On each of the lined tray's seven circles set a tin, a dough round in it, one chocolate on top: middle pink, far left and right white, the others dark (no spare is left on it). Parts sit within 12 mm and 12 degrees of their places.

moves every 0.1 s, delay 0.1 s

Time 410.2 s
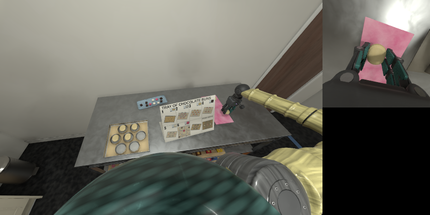C551 R639683394500600500401500485044e673590281 E480550

R467485554
R465493555
R459497549500500500500
R451498542
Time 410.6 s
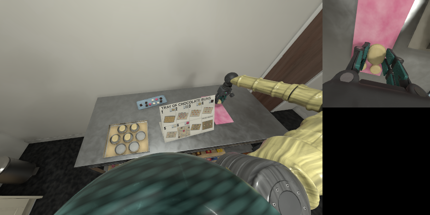C551 R625678416500600499401500485044e663577307 E480550

R442498530
R436499517
R433499504
R433499493
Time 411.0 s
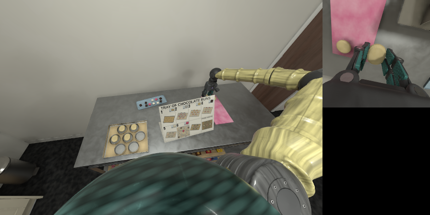C551 R599677428500600500401500485044e648565329 E480550

R433499486
R434500483
R436501481
R437502482
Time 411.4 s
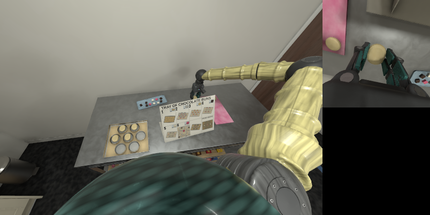C551 R573676423501600500401501485044e639560341 E480550

R439502483e480500519
R440502483
R442502483
R443502484
